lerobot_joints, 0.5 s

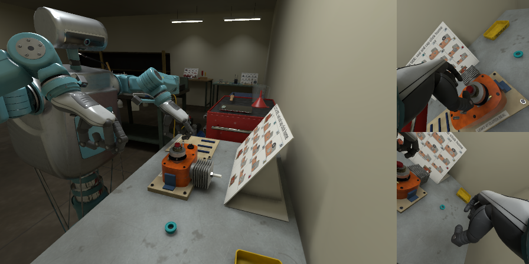R joints 94 69 -58 125 -106 92 -128, 475 -297 234, 0 0 -100, 100 -1 0, 26, tips 16 18 107, 16 75 109, 6 44 74. L joints 102 5 -81 89 55 -93 79, 547 -45 172, 0 0 -100, -100 1 0, 18, tips 16 -23 107, 17 -70 108, 6 -44 74. Torso joints 252. Base. Camera 777 -576 430, -26 89 -37, 96 29 3
{"right_j1.pos": 94.5, "right_j2.pos": 68.5, "right_j3.pos": -57.5, "right_j4.pos": 124.7, "right_j5.pos": -106.3, "right_j6.pos": 92.0, "right_j7.pos": -128.0, "right_grip.pos": 27, "right_thumb_x.pos": 16.0, "right_thumb_y.pos": 18.4, "right_thumb_z.pos": 107.2, "right_index_x.pos": 16.0, "right_index_y.pos": 75.3, "right_index_z.pos": 108.7, "right_middle_x.pos": 6.1, "right_middle_y.pos": 43.8, "right_middle_z.pos": 73.6, "left_j1.pos": 101.6, "left_j2.pos": 5.4, "left_j3.pos": -81.1, "left_j4.pos": 89.0, "left_j5.pos": 54.8, "left_j6.pos": -93.4, "left_j7.pos": 79.3, "left_grip.pos": 19, "left_thumb_x.pos": 16.4, "left_thumb_y.pos": -23.3, "left_thumb_z.pos": 106.7, "left_index_x.pos": 16.9, "left_index_y.pos": -69.6, "left_index_z.pos": 107.9, "left_middle_x.pos": 6.1, "left_middle_y.pos": -43.8, "left_middle_z.pos": 74.5, "t1.pos": 251.5, "forward.pos": 0.0, "left.pos": 0.0, "turn_left.pos": 0.0}

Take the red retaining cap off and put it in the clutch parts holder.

{"right_j1.pos": 94.4, "right_j2.pos": 68.7, "right_j3.pos": -57.5, "right_j4.pos": 124.8, "right_j5.pos": -106.3, "right_j6.pos": 91.9, "right_j7.pos": -128.0, "right_grip.pos": 28, "right_thumb_x.pos": 16.0, "right_thumb_y.pos": 17.3, "right_thumb_z.pos": 106.8, "right_index_x.pos": 16.1, "right_index_y.pos": 76.2, "right_index_z.pos": 107.8, "right_middle_x.pos": 6.1, "right_middle_y.pos": 42.9, "right_middle_z.pos": 74.6, "left_j1.pos": 100.6, "left_j2.pos": 5.8, "left_j3.pos": -81.7, "left_j4.pos": 89.7, "left_j5.pos": 53.8, "left_j6.pos": -92.8, "left_j7.pos": 79.8, "left_grip.pos": 19, "left_thumb_x.pos": 16.4, "left_thumb_y.pos": -24.1, "left_thumb_z.pos": 106.8, "left_index_x.pos": 16.7, "left_index_y.pos": -70.1, "left_index_z.pos": 108.0, "left_middle_x.pos": 6.1, "left_middle_y.pos": -43.8, "left_middle_z.pos": 75.0, "t1.pos": 251.5, "forward.pos": 0.0, "left.pos": 0.0, "turn_left.pos": 0.0}
